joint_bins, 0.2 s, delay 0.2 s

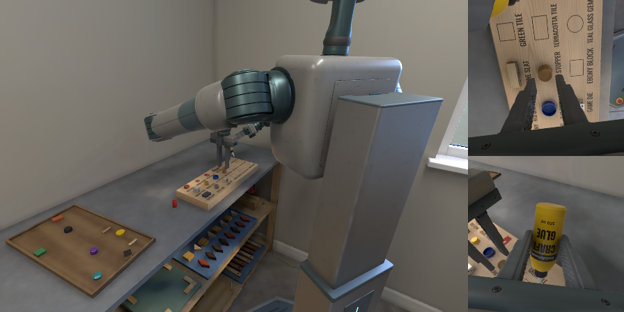R joints 55 33 -69 86 -77 39 -31, 694 0 161, 21 85 -49, 89 -38 -27, 42. L joints 67 23 -84 96 68 -89 16, 586 68 85, 0 0 -100, -83 -56 0, 32. Torso joints 861. Base. Camera -415 515 614, 82 -41 -40, -44 -90 2

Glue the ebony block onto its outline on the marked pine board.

128 128 128 128 128 128 128 76 124 149 128 151 127 128 147 63 128 128 128 128
